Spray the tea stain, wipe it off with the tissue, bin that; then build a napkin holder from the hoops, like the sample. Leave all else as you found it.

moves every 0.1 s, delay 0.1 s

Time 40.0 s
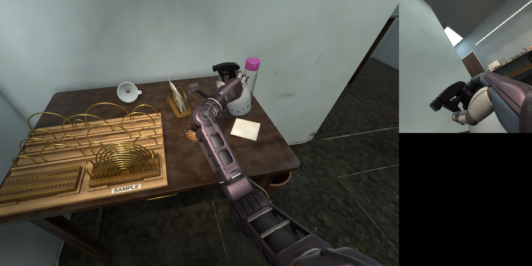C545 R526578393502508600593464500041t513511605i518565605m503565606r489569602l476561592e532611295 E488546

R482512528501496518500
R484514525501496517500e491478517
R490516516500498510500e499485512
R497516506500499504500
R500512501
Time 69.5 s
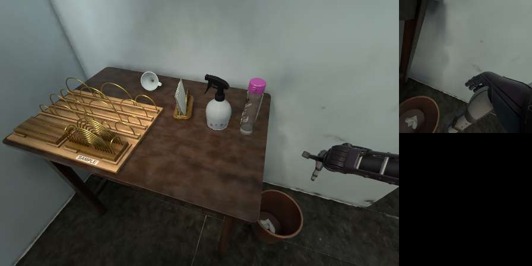C545 R608643348500600500555500584080t512493604i517586605m503586605r490586602l477585588e612560275 E488546

R479446510499487500500
R477446510499487500500
R476446510500487500500
R476447510500487500500
R476447511500487500500
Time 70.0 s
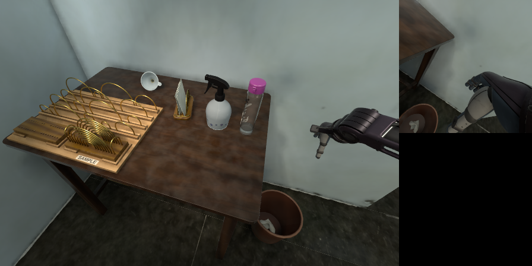C545 R598614352500600500535500594080t512493604i517586605m503586605r490586602l477585588e615556268 E488546

R475447511500487500500
R475447511500488500500
R476447510500488500500
R474447511500487500500
R471450513500487500500e488481522
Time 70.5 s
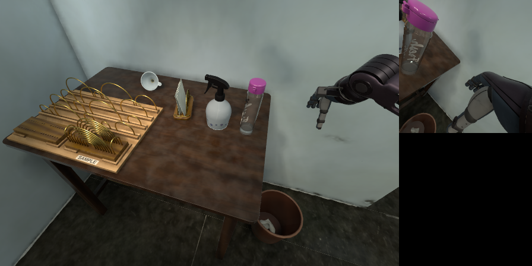C545 R586587358500600500513500599080t512493604i517586605m503586605r490586602l477585588e613552274 E488546

R465456516500487500500e484477527
R459463518500487500500
R453474521500488500500
R448483524500489500500
R446490525500489500500
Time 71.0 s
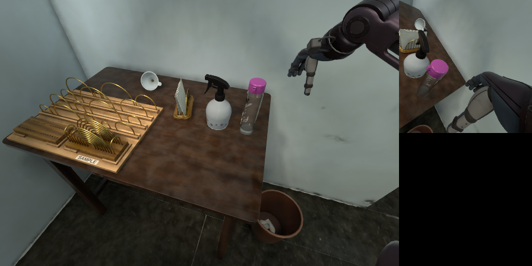C545 R567566366500600500490500599080t512493604i517586605m503586605r490586602l477585588e604542288 E488546

R448494523500490500500
R461501517501492500500
R475507510501495500500
R489508504
R496505500
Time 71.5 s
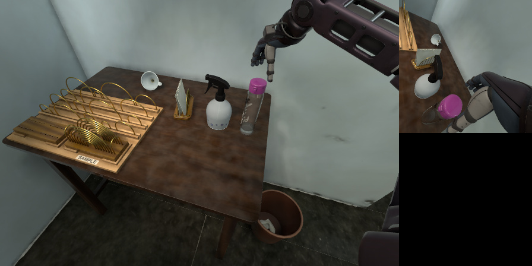C545 R546565376501600500474500597080t512493604i517586605m503586605r490586602l477585588e591538301 E488546

R499502499
hold
hold
R502513497e505504497
R504526496500500501500e509508494
